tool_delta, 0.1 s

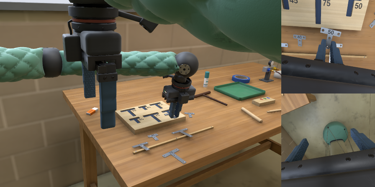R -67 157 339, 0 100 0, 41 0 -91, 110. L 143 390 769, -7 98 16, 93 1 36, 12. Camera 461, 1 37 93, 100 -3 0

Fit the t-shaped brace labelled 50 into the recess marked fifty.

R500500500500500500500 L542524514502498487498
